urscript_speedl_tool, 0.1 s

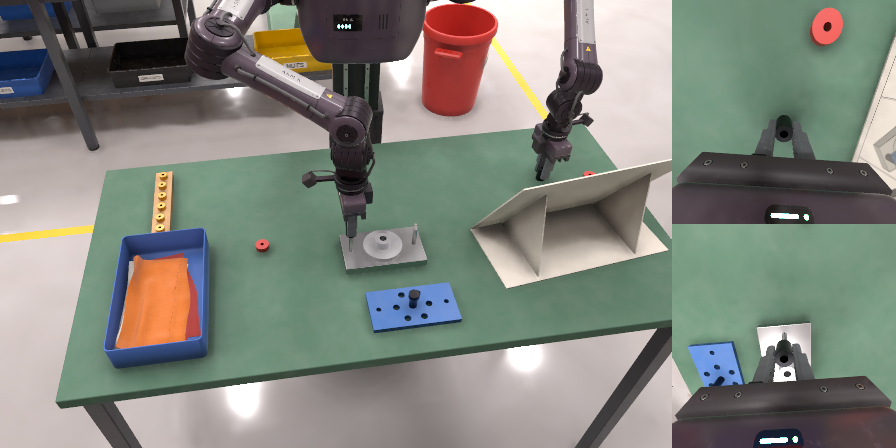R 20 907 879, 0 100 0, -14 0 99, 23. L 536 985 1152, 0 100 1, 23 1 -97, 22. Base. Camera 1872, -1 72 70, 100 1 0

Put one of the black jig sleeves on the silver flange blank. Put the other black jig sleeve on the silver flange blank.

speedl(in_tool([-0.008, 0.008, 0.029, 0.00, 0.00, 0.00]), a=5) # right
rq_move(255) # right
speedl(in_tool([0.000, 0.000, 0.000, 0.00, 0.00, 0.00]), a=5) # left
rq_move(255) # left
set_base([0.000, 0.000, 0.00])
